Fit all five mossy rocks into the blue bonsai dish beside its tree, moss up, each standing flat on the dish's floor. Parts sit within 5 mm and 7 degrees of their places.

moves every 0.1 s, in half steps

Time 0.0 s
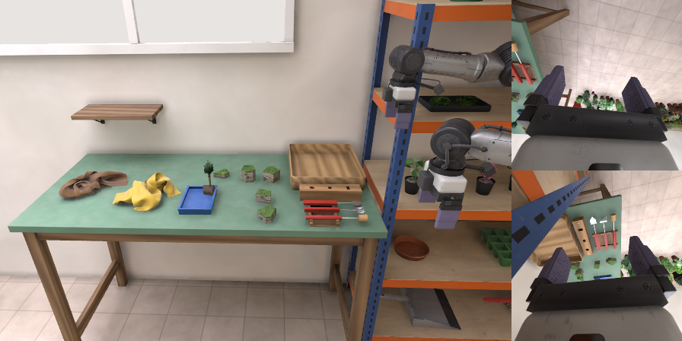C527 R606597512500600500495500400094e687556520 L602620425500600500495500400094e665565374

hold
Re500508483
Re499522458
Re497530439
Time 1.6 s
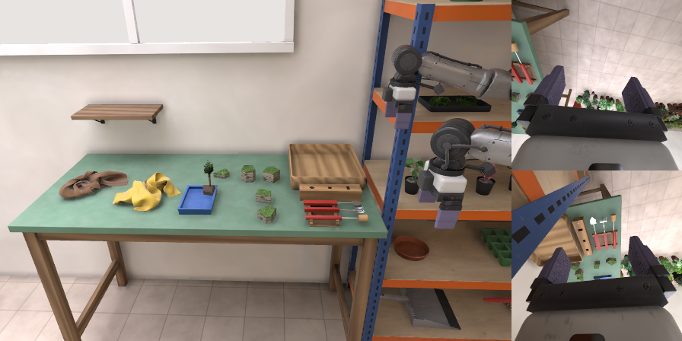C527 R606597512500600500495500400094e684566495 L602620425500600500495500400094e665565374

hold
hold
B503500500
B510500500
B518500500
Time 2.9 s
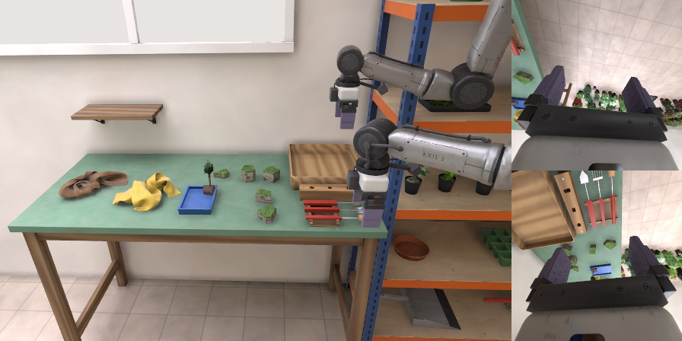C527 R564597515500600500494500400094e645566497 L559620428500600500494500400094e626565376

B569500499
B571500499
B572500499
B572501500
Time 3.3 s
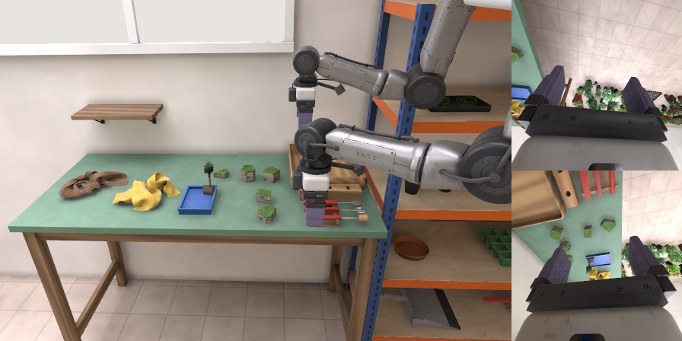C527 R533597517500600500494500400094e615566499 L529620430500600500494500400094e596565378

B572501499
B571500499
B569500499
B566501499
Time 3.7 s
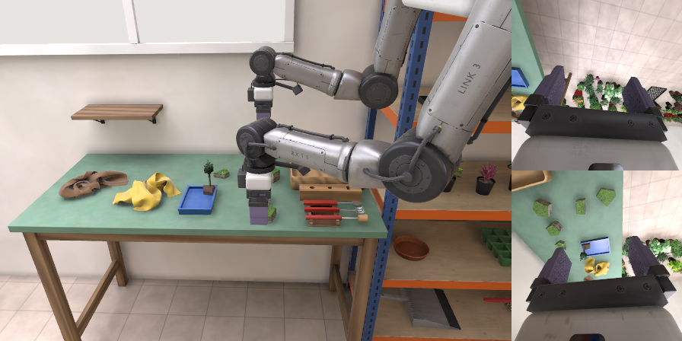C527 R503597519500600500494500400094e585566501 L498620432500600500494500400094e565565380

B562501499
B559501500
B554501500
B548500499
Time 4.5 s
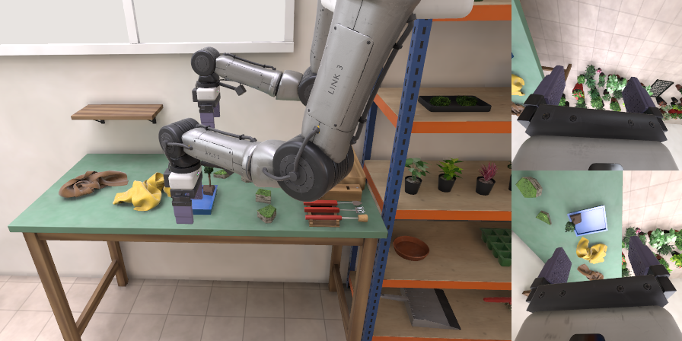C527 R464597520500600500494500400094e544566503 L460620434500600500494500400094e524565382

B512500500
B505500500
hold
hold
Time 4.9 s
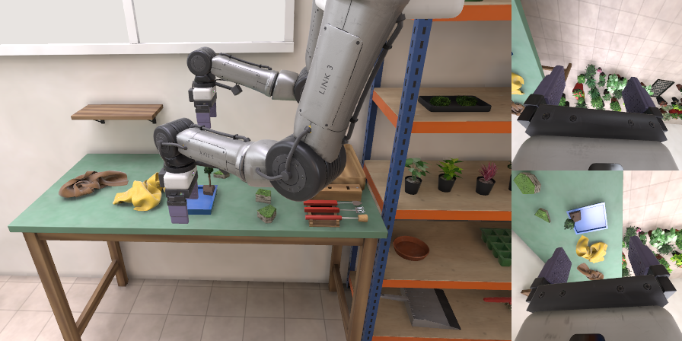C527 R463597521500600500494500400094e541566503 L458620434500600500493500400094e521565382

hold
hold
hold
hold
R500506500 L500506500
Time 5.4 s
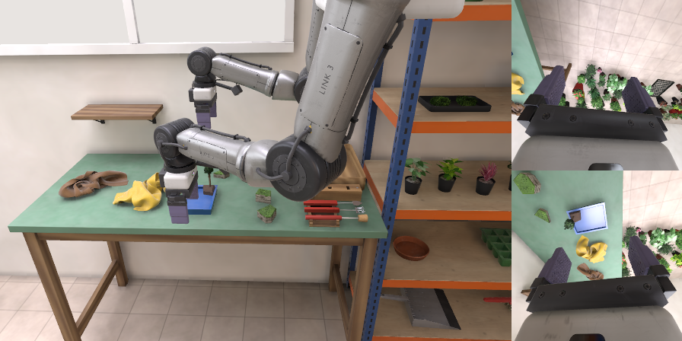C527 R463597521500600500494500400094e541566503 L458620434500600500493500400094e521565382

R500516500e500516500 L500516500e500516500
R500528500e500532500 L500528500e500532500
R500538500e500542500 L500538500e500542500
R500546500e500542500 L500546500e500542500
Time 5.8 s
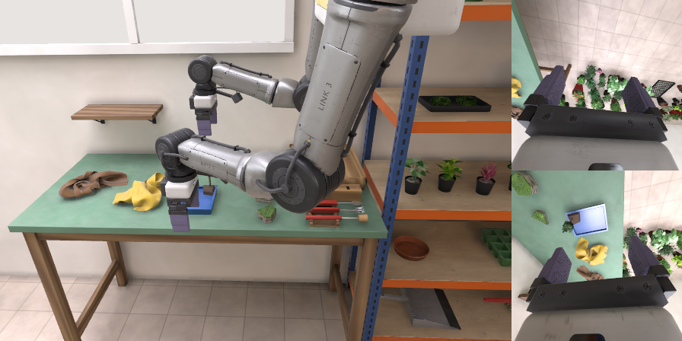C527 R463604521500600500494500400094e541571503 L458627434500600500493500400094e521570382

R500552500e502542499 L500552500e498542501
R502548499e502542499 L500548500e500542500
R500546500e502542499 L500544500e500542500
R500544500e500542500 L500544500e500542500
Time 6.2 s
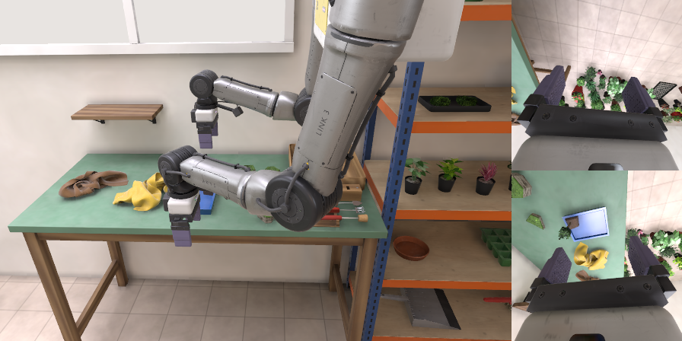C527 R463613521500600500494500400094e541580503 L458637434500600500493500400094e520579382

R500540500e500542500 L500540500e500542500
R500540500e500542500 L500540500e500542500
R500542500e500542500 L500542500e500542500
R500540500e500542500 L500540500e500542500
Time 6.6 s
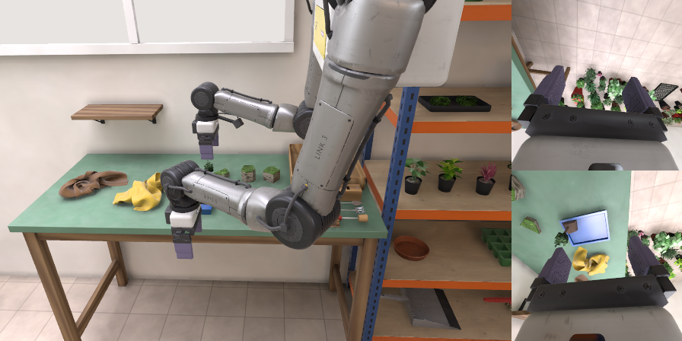C527 R463623521500600500494500400094e541589503 L458647434500600500493500400094e520588382

R500540500e500542500 L500540500e500542500
R500540500e500542500 L500540500e500542500
R500544500e500542500 L500544500e500542500
R500542500e500542500 L500542500e500542500
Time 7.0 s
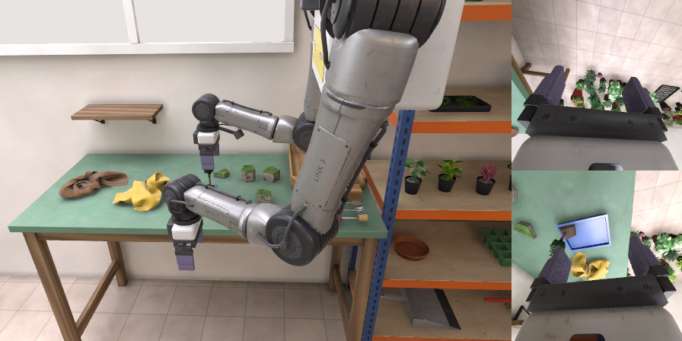C527 R463631521500600500494500400094e541598503 L458655434500600500493500400094e520597382

R500540500e500542500 L500540500e500542500
R500540500e500542500 L500540500e500542500
R500542500e500542500 L500542500e500542500
R500538500e498542501 L500538500e500542500
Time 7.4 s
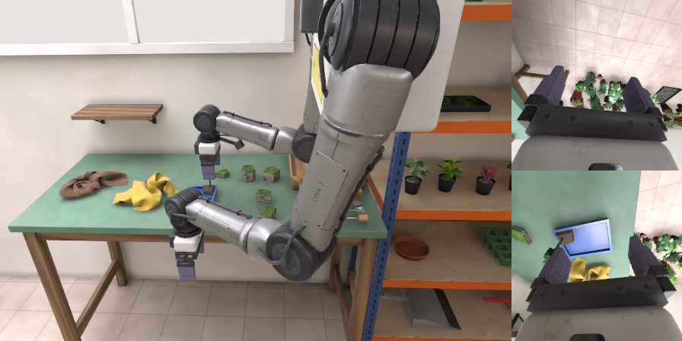C527 R463641521500600500494500400094e541607503 L458665434500600500493500400094e520606382

R500530500e498542501 L500530500e502542499
R500516500e498528501 L500518500e502528499
R500506500
hold
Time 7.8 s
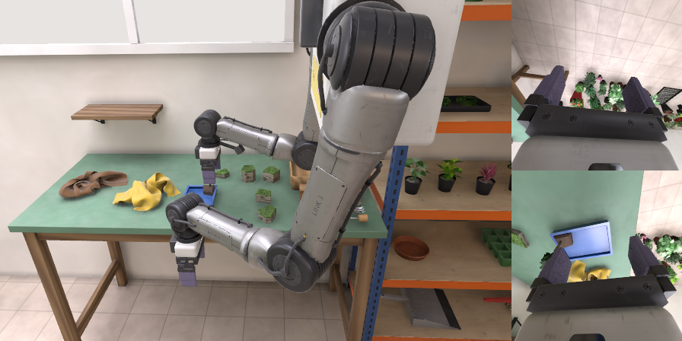C527 R463644521500600500494500400094e541613503 L458668434500600500493500400094e521612382

hold
hold
R501494508500496500500
R502486523500492500500
R503476554500482500500
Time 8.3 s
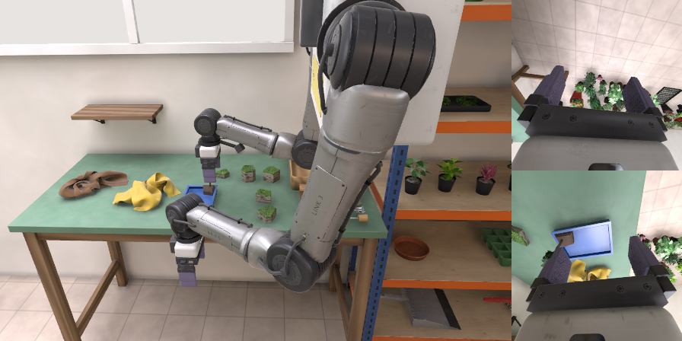C527 R463643522500600500495500400094e541613505 L458668434500600500493500400094e521612382

R504470582500472500500
R506476604500464500500
R507490612500460500500
R508500614500460500500
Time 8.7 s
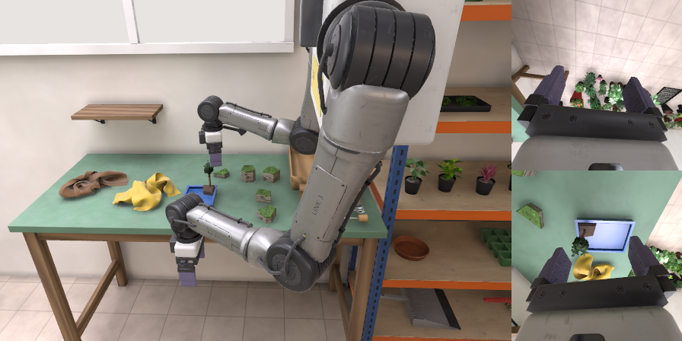C527 R463638540500600500518500402094e541607522 L458668434500600500493500400094e521612382

R508508614500460500500
R508530616500460500500e498462565
R508556614500460500470e489466553
R508584604501462502500e476470540
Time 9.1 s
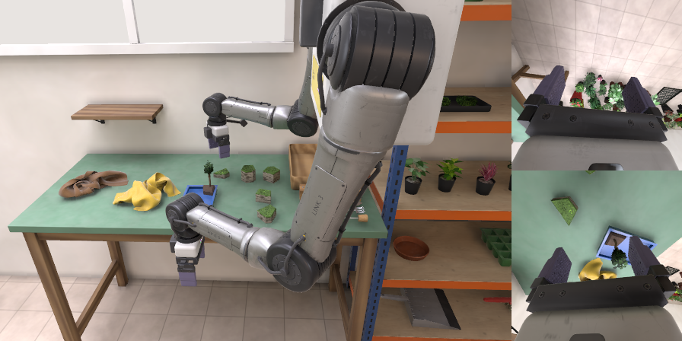C527 R465645568501600499549499413094e540598536 L458668434500600500493500400094e521612382

R506602592501466502500e461476527
R506604564503476501500
R503590533503488501500
R501560508
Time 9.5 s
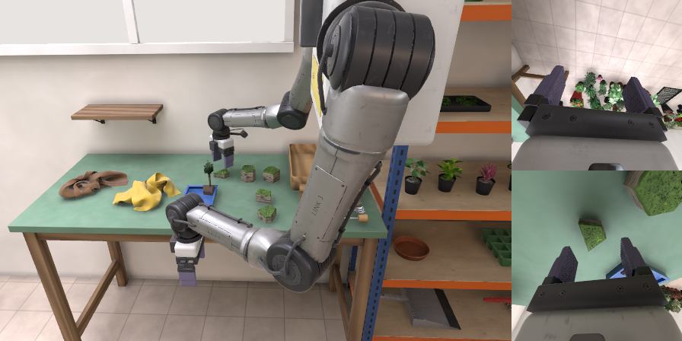C527 R466665583500600499564500423066e531595540 L458668434500600500493500400094e521612382

R497532499
R497514499502500499500
hold
hold
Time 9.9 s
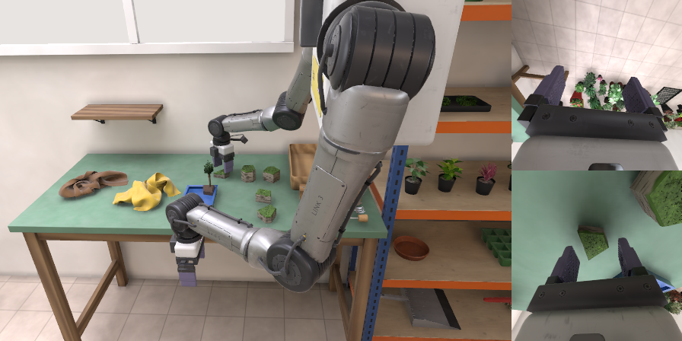C527 R465669583500600500565500424064e528595539 L458668434500600500493500400094e521612382

hold
hold
R500508500
R499516503
R499524503
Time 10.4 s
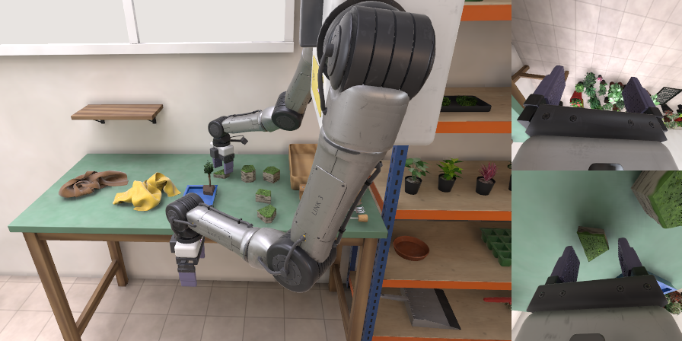C527 R465670583500600500565500424064e527595539 L458668434500600500493500400094e521612382

R498526501500500500463
R498520501
R500512500
hold
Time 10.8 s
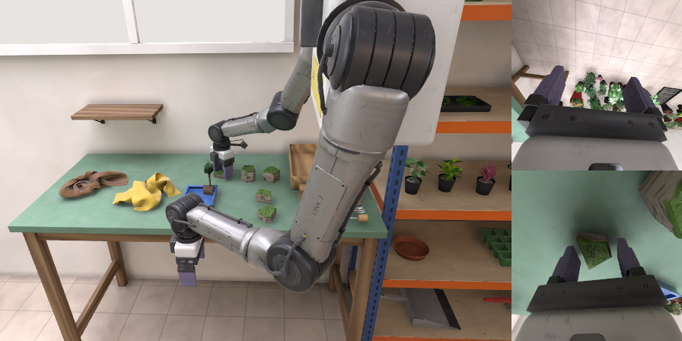C527 R465675584500600500565500424061e523594538 L458668434500600500493500400094e521612382

hold
hold
hold
R499490498
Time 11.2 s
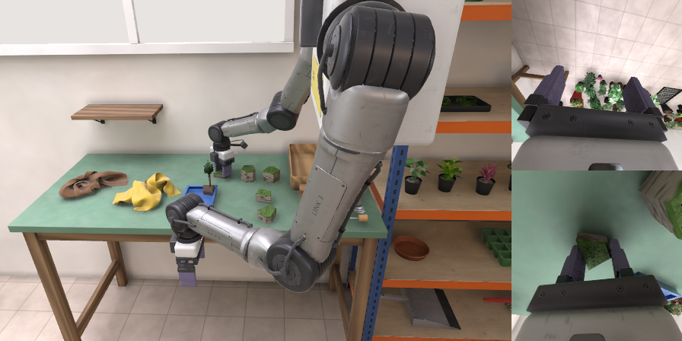C527 R465675584500600500565500424042e523594538 L458668434500600500493500400094e521612382

R492474496500496500500
R468442488500488500500
R442414476500480500500
R418404455500468500500
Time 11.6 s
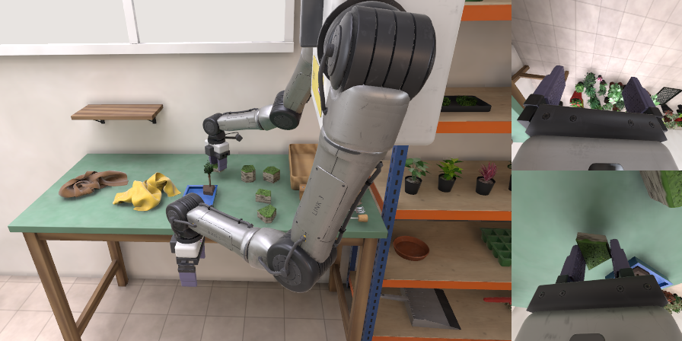C527 R459664580500600501571501429042e525594539 L458668434500600500493500400094e521612382

R407412436498456501500
R412440417497452499500
R429470404500452500500
R451492394500452500500
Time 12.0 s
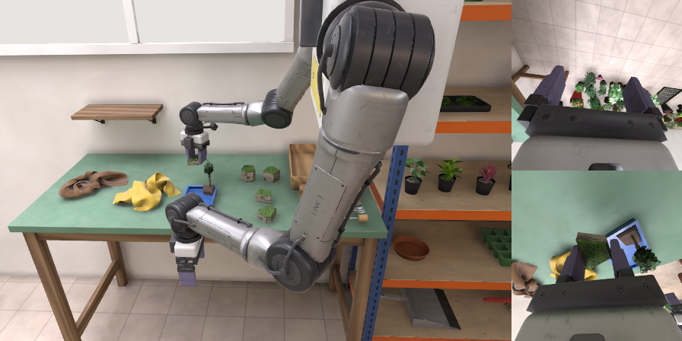C527 R441651564500600500590500457042e518593537 L458668434500600500494500400094e521612382

R472502387498452501500e496522465
R491518386498454501500e508528463
R503538392500460500500
R508564423500474500500
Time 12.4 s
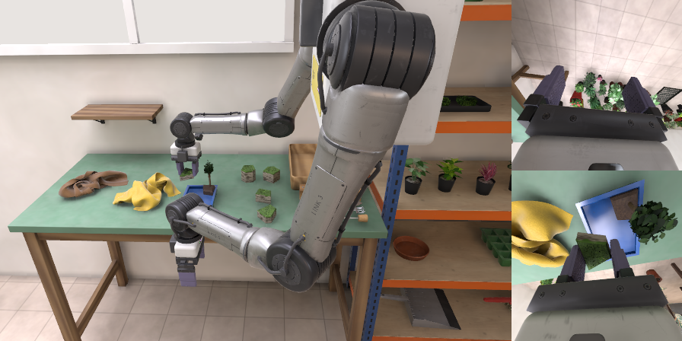C527 R438653543500600500599500486042e519598530 L458668434500600500493500400094e521612382

R508578457498486501500
R503562484
R501536497500498500500
R499514503
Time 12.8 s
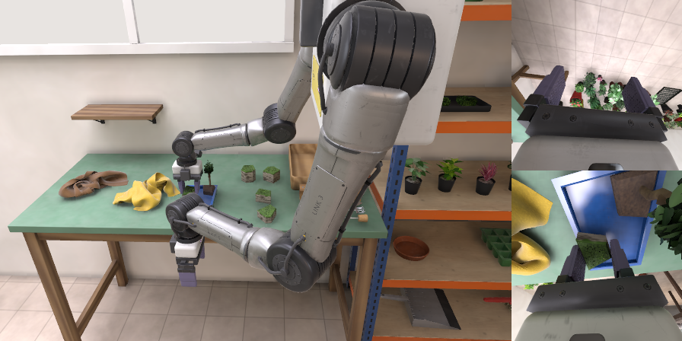C527 R440667534500600499600500495042e518600525 L458668434500600500493500400094e521612382

hold
R500500500
hold
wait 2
R500504500
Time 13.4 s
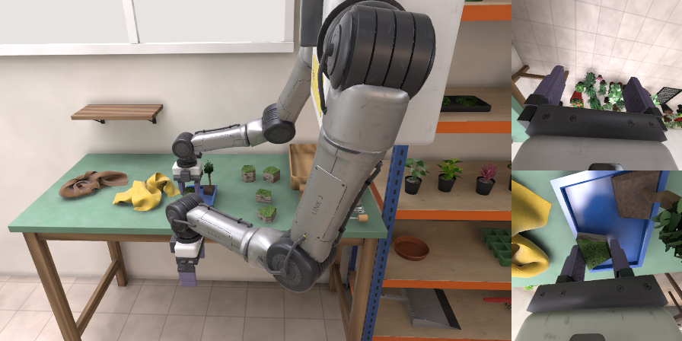C527 R440668534500600500600500495042e518600525 L458668434500600500493500400094e521612382

R499508498
R499512498
R500516500
R501514502
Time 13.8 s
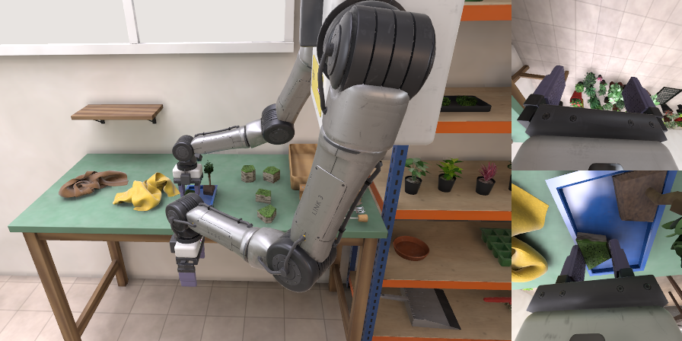C527 R440671534500600499600500495042e517601524 L458668434500600500493500400094e521612382

R500512500
R500508500
R500506500
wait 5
R500500500500500500500
hold
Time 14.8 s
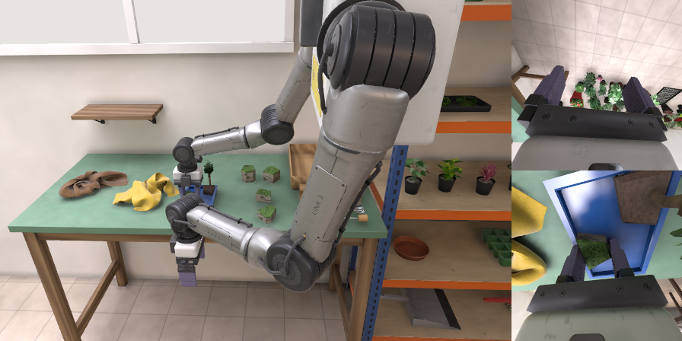C527 R440672534500600500600500495042e517601524 L458668434500600500493500400094e521612382

hold
hold
R500500500500500500510
R500500500500500500507
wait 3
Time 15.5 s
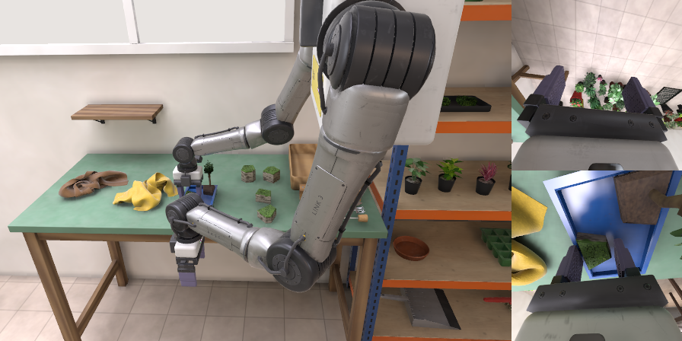C527 R440672534500600500600500495049e517601524 L458668434500600500493500400094e521612382

hold
hold
hold
R500490500
R502476499500500500532
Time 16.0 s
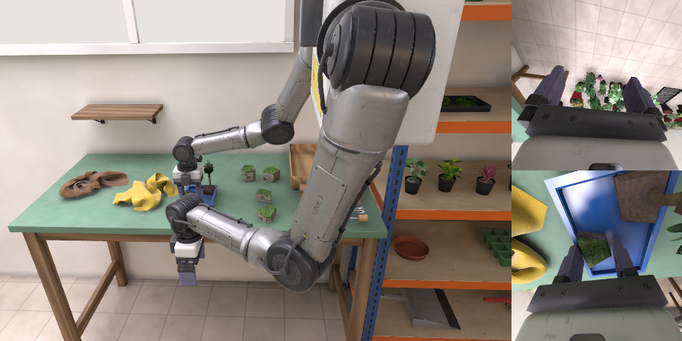C527 R440671534500600500600500495049e517601524 L458668434500600500493500400094e521612382

R502454499500498500500
R508440499
R524448491500494500500
R551472482500486500500
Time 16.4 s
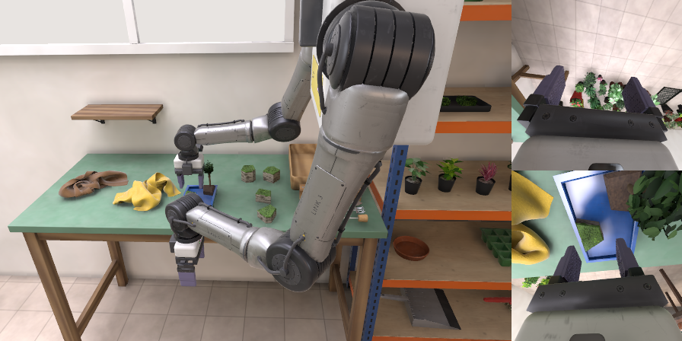C527 R443660533499600500600501499062e523600528 L458668434500600500493500400094e521612382

R582492468499478498500
R605500460499472498500
R616502456500470500500e613498518
R620502454500468500500e612492517
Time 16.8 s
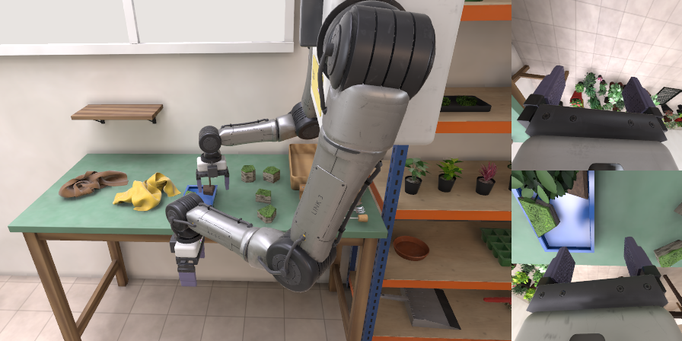C527 R466659525499600501598500519081e543601533 L458668434500600500493500400094e521612382

R619502453499468498500e607482519
R618502455497468499500e600474519
R618502455498468501500e596466518
R616508456500468500500e589464517
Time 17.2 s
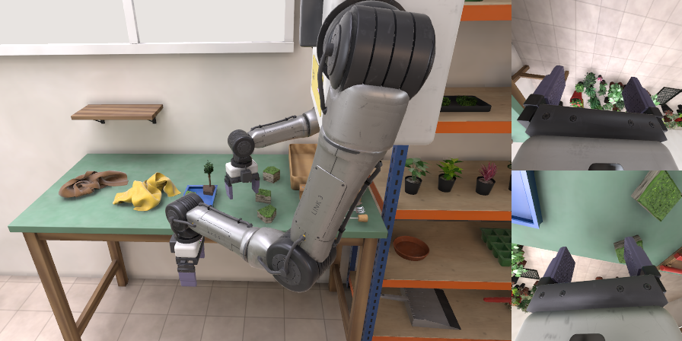C527 R491660515499600500591500542081e565595537 L458668434500600500493500400094e521612382

R608526458499472498500e577468506
R595544463499476498500e561478497
R565542474500482500500e538488493
R535530485500490500500
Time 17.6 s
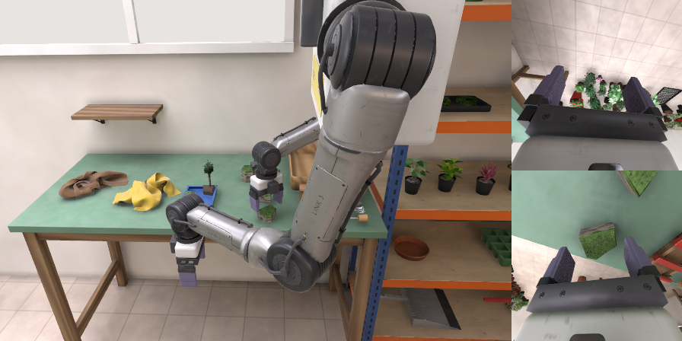C527 R508667509500600500583500556081e578590538 L458668434500600500494500400094e521612382

R511514496
R504506499
hold
R500500500
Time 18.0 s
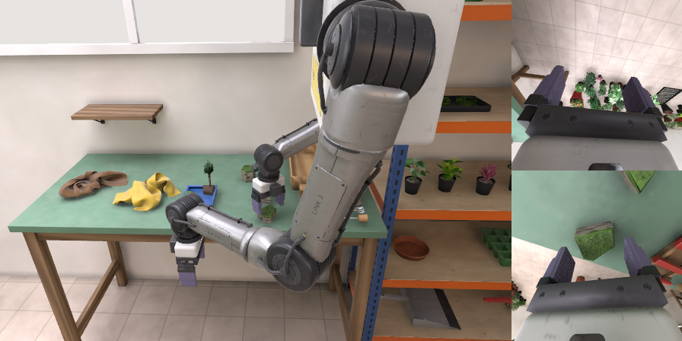C527 R509669508500600500583500556081e579590537 L458668434500600500493500400094e521612382

hold
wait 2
R500508500
R499518503
R498526501
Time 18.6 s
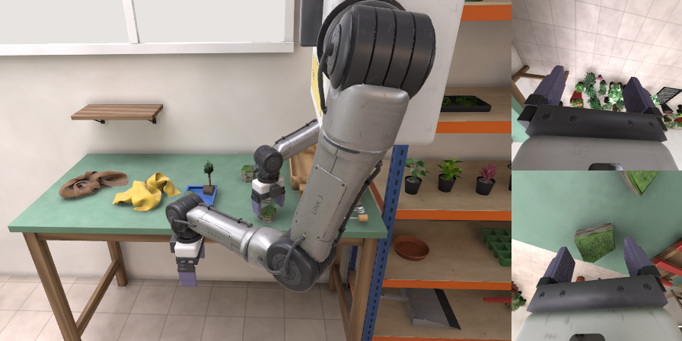C527 R509670509500600500583500556081e578591537 L458668434500600500493500400094e521612382

R500528500500498500463
R500522500
R500512500500500500500
hold
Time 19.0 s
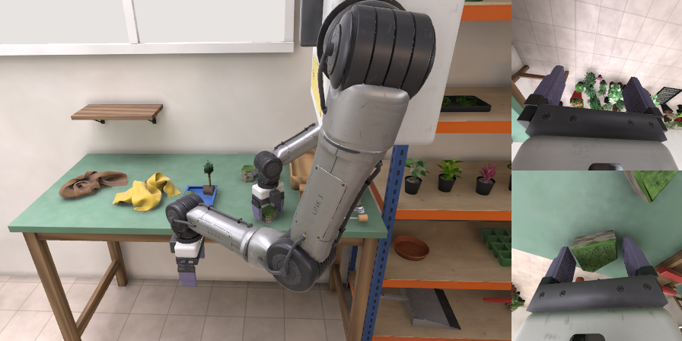C527 R509675509500600500582500557077e577592535 L458668434500600500493500400094e521612382

hold
hold
hold
R500498500
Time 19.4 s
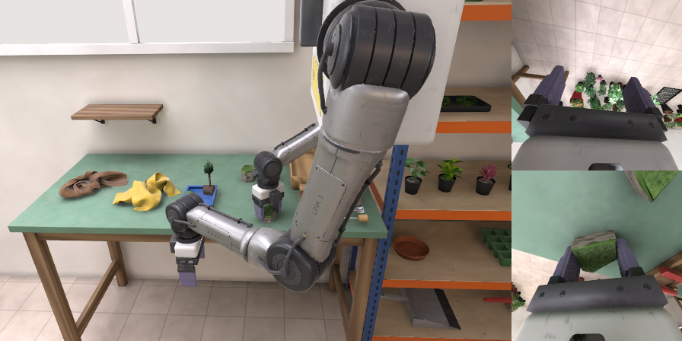C527 R509675509500600500582500557059e577593535 L458668434500600500493500400094e521612382

R500494500
R496486501500506500500
R489480500500518500500
R471476498500542500500e503522467
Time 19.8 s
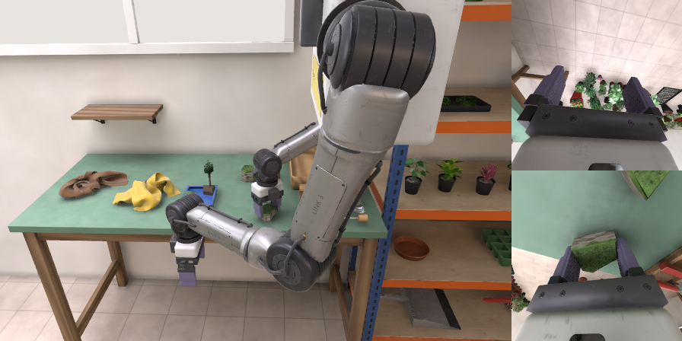C527 R508673509500600500584500554059e578593535 L458668434500600500493500400094e521612382

R456474495500564500500
R447474494500580500500
R439474497500590500500e478550423
R438480499500592500500e469552415
